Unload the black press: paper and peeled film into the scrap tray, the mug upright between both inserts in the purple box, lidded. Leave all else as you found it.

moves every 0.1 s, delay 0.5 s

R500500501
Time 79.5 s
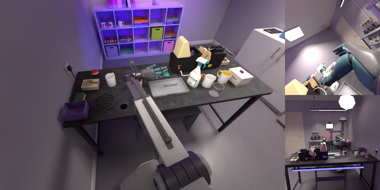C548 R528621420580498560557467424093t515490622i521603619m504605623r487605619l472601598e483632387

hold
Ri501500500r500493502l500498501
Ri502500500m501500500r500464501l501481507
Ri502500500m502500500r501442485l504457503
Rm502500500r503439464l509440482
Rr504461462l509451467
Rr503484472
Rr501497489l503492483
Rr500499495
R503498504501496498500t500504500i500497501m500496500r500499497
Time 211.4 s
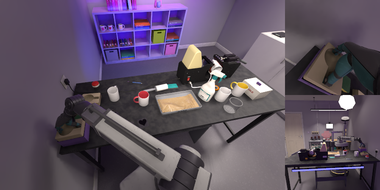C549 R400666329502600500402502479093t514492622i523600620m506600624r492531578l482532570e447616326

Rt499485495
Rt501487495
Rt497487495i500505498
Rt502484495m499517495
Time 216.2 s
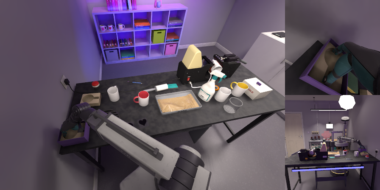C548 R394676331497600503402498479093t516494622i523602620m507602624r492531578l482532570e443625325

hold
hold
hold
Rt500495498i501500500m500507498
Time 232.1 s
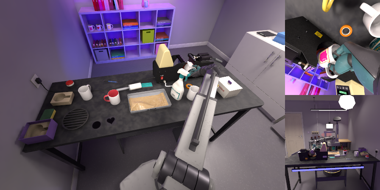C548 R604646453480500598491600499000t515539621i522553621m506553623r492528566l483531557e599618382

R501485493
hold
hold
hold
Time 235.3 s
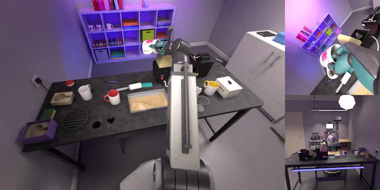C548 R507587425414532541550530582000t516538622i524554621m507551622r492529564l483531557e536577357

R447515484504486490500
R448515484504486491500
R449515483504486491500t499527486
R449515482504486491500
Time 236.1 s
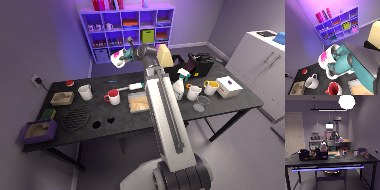C548 R461600411418557509518510598000t516538621i525554621m507551622r492529564l483531557e506581356

R450516477505487492500
R451516477505487492500
R452517476506486492500
R452517475506486492500
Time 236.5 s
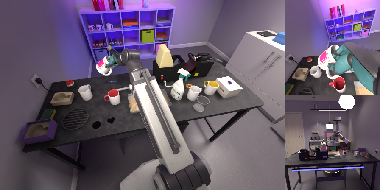C548 R440607401426568497499502600000t516538621i525554621m507552623r492529564l483531557e490584354

R452516475506487492500
R452516474506487492500
R453516473507487493500t500526487m498488493
R454517473507487493500
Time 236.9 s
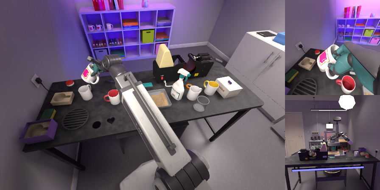C548 R419615391438577490479496598000t515539621i525554621m507552623r492529564l483531557e473587350

R454516473507487493500
R453516472508488493500
R453516471508488493500
R454516470508487494500t502525487m496486493
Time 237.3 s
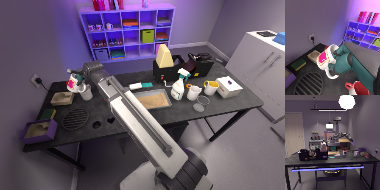C548 R398622379450586487459490591000t515539621i525554621m508553623r492529564l483531557e455590344

R455517470508487494500
R455516470509488494500
R455516469509488494500t503525487m497485491
R455516468510488494500
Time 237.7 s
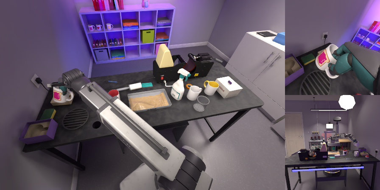C548 R378630366463592489442486580000t514539621i525553621m509553623r492529564l483531557e436594337

R456516468510489494500
R457516469510489495500
R465512475508491496500t504525487m496484491
R475508482506493497500
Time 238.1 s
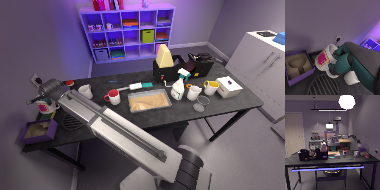C548 R359638353475597496426484566000t514539621i524553621m508554624r492529564l483531557e417598328

R487504490503496499500
hold
R501498501500500501500t506526487i496488495m499482490
hold
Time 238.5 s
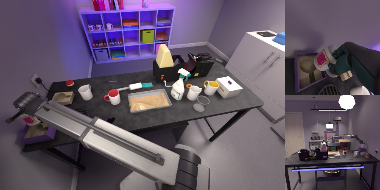C548 R341645340484598506416483551000t513539621i524552620m508555623r492529564l483531557e399603318

hold
hold
hold
R501499501500500501500
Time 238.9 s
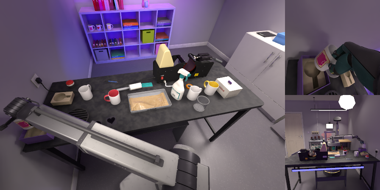C548 R338646338485598509414482547000t513539621i524552620m506555624r492529564l483531557e395604315

R502498502
hold
R502498501
hold
hold
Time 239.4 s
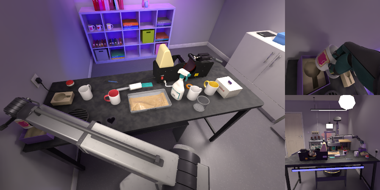C548 R338646338485598509414482547000t514539621i523553621m506554623r492529564l483531557e396604315

Rt506524488m499484491
Rt505521490i497488495m499486492
Rt505520492i498489496
Rt504518492i498490496m498487493
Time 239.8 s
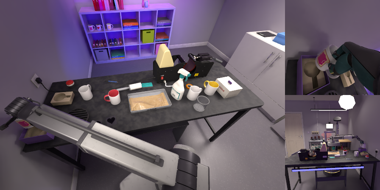C548 R338646338484598509414482547000t514539621i523553621m506554623r492529564l483531557e396604315

hold
Rt504518492i498493497m496488494
R502499500501500501500t504517493m496489494
R507500491505499505500
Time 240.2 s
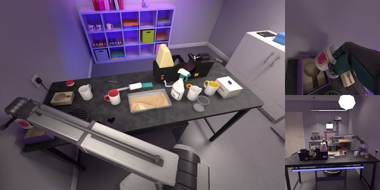C548 R338646338484598509414482547000t515538621i523553621m509553623r492529564l483531557e396604315

R512502482509499510500m500490495
R513506480510499511500
R511511484509498509500i498493497m501491495
R506514492t503518493
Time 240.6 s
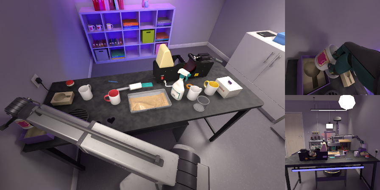C548 R338646338484598509414481547000t515537622i523552620m505553623r492529564l483531557e396604315

R503516498
R501516500500500501500
R501515500
R501508501
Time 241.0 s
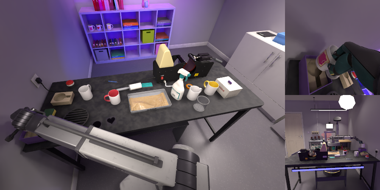C548 R343648330471593522417464542001t515537622i523552620m505553623r492529564l483531557e407612304

hold
R501499501
hold
hold
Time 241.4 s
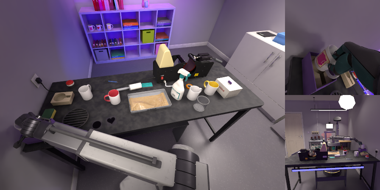C548 R343656329469592523417462541001t514537622i523552620m507553623r492529564l483531557e408620303

hold
R500500501500501501500
R499501501500502501500
R499503501500502501500
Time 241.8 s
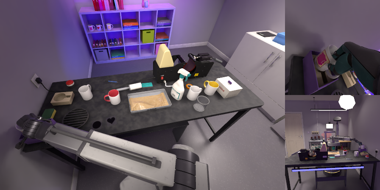C548 R343657329469592523417462541001t514537622i523552620m507553623r492529564l483531557e408620303

R500504501
R501504501500501500500t505517493i499494498m498489494
R502501500
R503500500499500498500
R500499502498500496500m501491495
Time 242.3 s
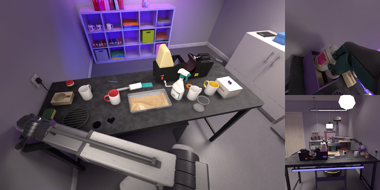C548 R342658329469592523418462542001t514537622i523552620m507553623r492529564l483531557e407621303

R497498503498500494500
R495498504497500493500
R495499503497500494500
R496499503498500494500
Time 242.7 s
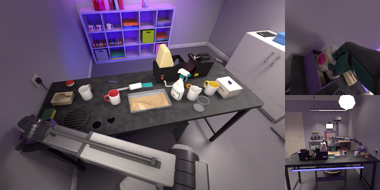C548 R342660329470593523418463543001t515537622i523552620m504552623r492529564l483531557e407622302

R497499502498500495500
R498501502t503517493m500490495
R499503502
R500504502500500500500
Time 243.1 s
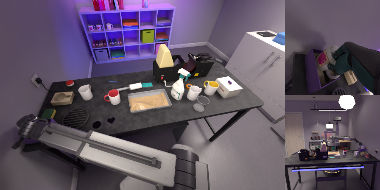C548 R342659330479596519415472545001t515537622i523552620m505553623r492529564l483531557e402618304

R500504501
R501504501
R501504501
R501504501
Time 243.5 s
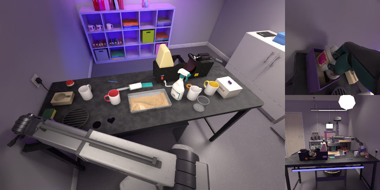C548 R340661330484597517414478545001t515537622i523552620m506553623r492529564l483531557e398618306

R501505501
R501505501
R501504501
R500504501
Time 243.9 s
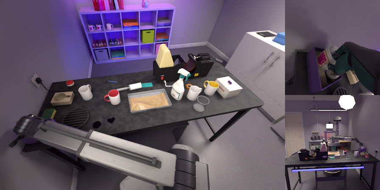C548 R340663330485597517413478545001t515537622i523552620m506553623r492529564l483531557e398620306

R501498501
hold
hold
hold
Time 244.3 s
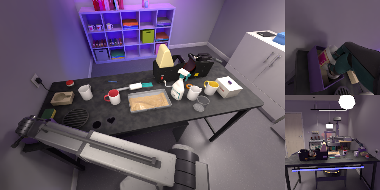C548 R340666330485597517413478545001t515537622i523552620m506553623r492529564l483531557e398622306

hold
R500499501
R500500501t502511496i499496499m499493496
Rt500503499i500499500m500498499r500500499
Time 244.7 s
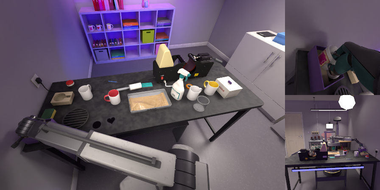C548 R341665330485597517414478546001t515537622i523552620m506553623r492529564l483531557e399621306

Rt500499500i500501500m500501500r500500499
Rr499500500
Rt500499500i500501500m500501500r499500500
Rm500501500r500500499
Rt501496500i500504501m500504500r500500499
Rt501492500i501511502m500509500r500500503l500499504
Rt501490500i500514502m500512500r499501507l500500504
Rt500494500i500510501r499501505l500501507
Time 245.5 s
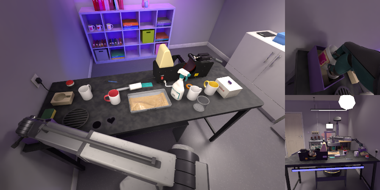C548 R341665330485597517414478546005t514535622i523554621m507555623r492529565l483531557e399621306

Rt500498500i500504500r500500503l500500505
Rt500501500r500501503l500500506
Rr500501503l500500505
Rr500501503l500501504
Rr500501503l500501504
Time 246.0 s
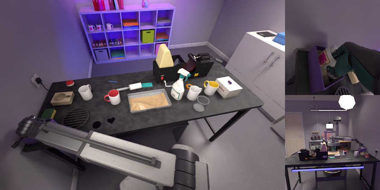C548 R341665330484597517414478546026t515526622i523567623m507567623r492529570l483531561e399621306

Rr500501503
hold
Rl500501502
hold
hold
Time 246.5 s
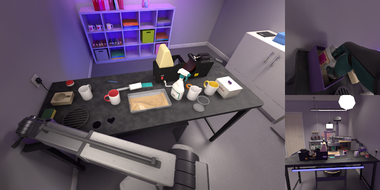C548 R341665330484597517414478546026t515527622i524568623m507568623r492531577l482531569e399621306

R501496501
R501485501
R502475502
R504471506499501500500
R510472513498503501500
R521479526495508502500
R530485538493512503500
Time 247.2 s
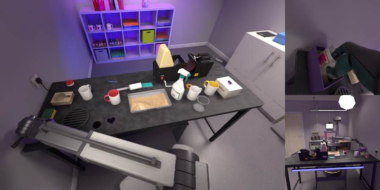C548 R341662330484597517414478546026t515527622i524568623m507568623r492532578l482532570e399618305

R536491545492514504500
R539494547491516504500
R540497548491516504500
R540499547492516504500
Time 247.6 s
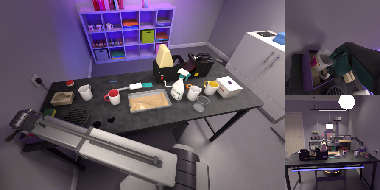C548 R345651336484598515417479551026t515527622i524568623m507568623r492532578l482532570e403609310

R541500547492516504500
R541500546492516504500
R542500546492517504500
R542500545492517504500
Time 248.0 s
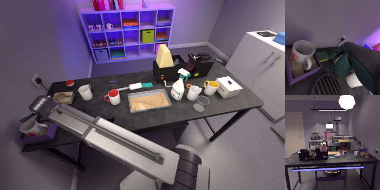C548 R360649354480598506431482570026t515527622i524568623m507568623r492532578l482532570e415607324

R542500545492517504500
R542501545493517504500
R542501543494516504500
R539500539494515504500
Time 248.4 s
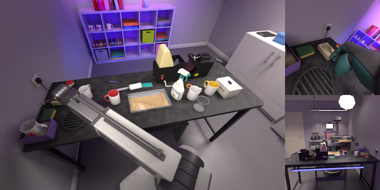C548 R377649373474597499452488587026t515527622i524568623m507568623r492532578l482532570e428607338

R531500531495512503500
R521500522497509502500
R510500511
R503500503
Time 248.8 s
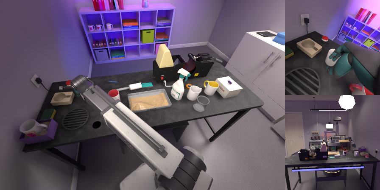C548 R395650392467594496475495597026t515527622i524568623m507568623r492532578l482532570e441607351

hold
R501500501500500500500
B501502500
B504509500
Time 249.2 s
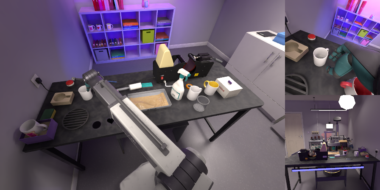C548 R404650401463593495488500599026t515527622i524568623m507568623r492532578l482532570e447607358

B508521500
B513533500
B518544500
R498501501 B521552500
B522556500
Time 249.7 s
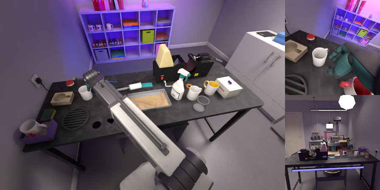C548 R404649401463593496488500599026t515527622i524568623m507568623r492532578l482532570e446607358

B522556501
B522554501
B520549500
B516540500
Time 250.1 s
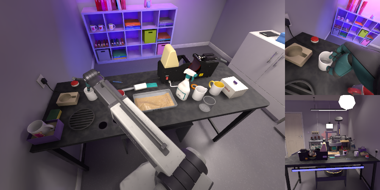C548 R398650400463593495487500599026t515527622i524568623m507568623r492532578l482532570e438607358

B511529500
B506515500
hold
hold
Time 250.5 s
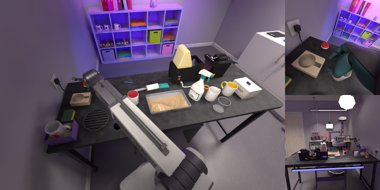C547 R399648403463593496488500599026t515527622i524568623m507568623r492532578l482532570e440605360

hold
hold
hold
hold
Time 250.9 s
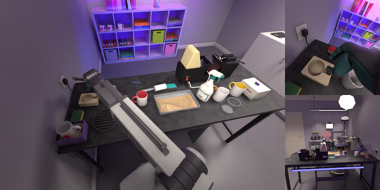C548 R408652401463593495487500599026t515527622i524568623m507568623r492532578l482532570e452609358

hold
Rt500498501i500505500m500501500
Rt499482504i501523498m500513500r499502504l500501502
Rt498460500i499545489m499536496r496524529l497511519
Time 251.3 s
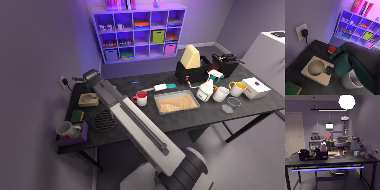C548 R408652401463593495487500599026t515527622i524568623m507568623r492532578l482532570e451609358

Rt499447488i498551481m498553486r494562537l490540532
Rt500455481i497539478m498545482r496591517l488577515
Rt499474483i498520485m498526486l489577491
Rt501490491i499508492m499513491r502539487
Rt501496495m499507495r502515491l500519484
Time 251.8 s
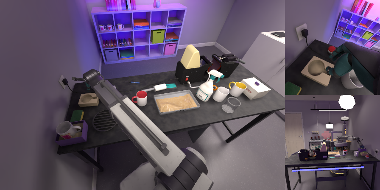C548 R408652401463593495487500599047t514517625i524582623m507575624r491533581l481533572e451609358

Rt501499498i500501500m500502499r501506496
R500507501t501503501i500496504m500495505r500497503l503496504
R500519502t500507505i500493507m500491508r500491507l503493508
R500527504t500508508i500490509m500489509r500489509l502492509
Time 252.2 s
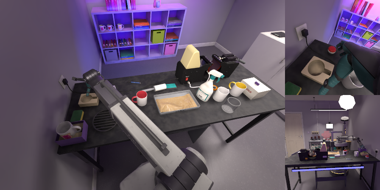C548 R408652401463593495487500599093t513466608i521629601m504627607r486622607l468612591e451609358

R500530504t500511508i500489509m500494504r500496504l501498503
R500531504t500509506i500494504m500495504r500497503l500498502
R500531504500501500500t500505503i500495504m500496503r500497502l500499501
R501529503i500498502
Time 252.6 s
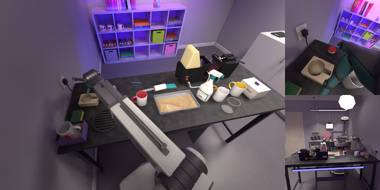C548 R408654401463593495487500599093t515465607i521628601m504628607r488627604l470619584e451612358

R501526502
R500523502i500497501m500499501
R500520502t500508503i500494502m500497501
R501518501t500501500i500500499m500501500
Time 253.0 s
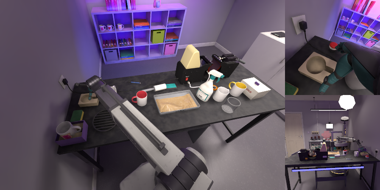C548 R407667402463593495487500599093t515477615i521617610m504619614r488620611l471613589e450623359

R501517501i500502499m500501499
R501512501
Rt500498499
hold
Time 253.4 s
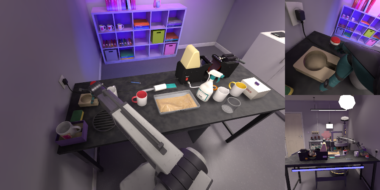C548 R407678403463593495488500599093t515478616i521614613m504616616r488617612l471612590e450631360

hold
hold
hold
R500500501
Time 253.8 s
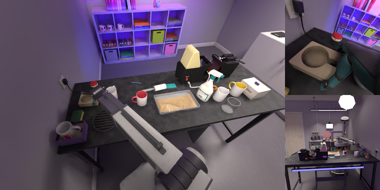C548 R407684403463593495488500599093t515479616i521615612m504617616r488617612l471612590e450636360

hold
R500501500
R500500500
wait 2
Rt500502500i500498501m500499501r500499501l500498502
Rt500506503i500495504m500495504r500495503l500495504
